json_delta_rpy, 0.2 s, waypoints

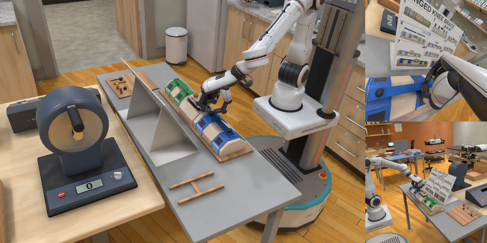R 548 92 93, 4 0 -100, 82 -57 3, 1, tips 24 50 154, 26 80 156, 10 64 89, -14 61 79, -31 60 72. Base. Camera 1108 1013 825, -34 -73 -59, -91 41 2

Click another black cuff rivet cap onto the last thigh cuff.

{"arm": {"position": {"x": -0.6, "y": -0.6, "z": -2.6}, "rotation": {"roll": -0.1, "pitch": 0.3, "yaw": -0.2}, "grip": 0.00, "thumb": {"thumb_x": 1.5, "thumb_y": 7.5, "thumb_z": -2.5}, "index": {"index_x": 1.5, "index_y": -7.0, "index_z": -3.0}, "middle": {"middle_x": 0.0, "middle_y": 0.0, "middle_z": -0.1}, "ring": {"ring_x": -0.3, "ring_y": -0.5, "ring_z": 0.5}, "little": {"little_x": 0.5, "little_y": 0.0, "little_z": 0.0}}, "base": {"forward": 0.1, "left": 0.0, "turn_left": 0.0}}
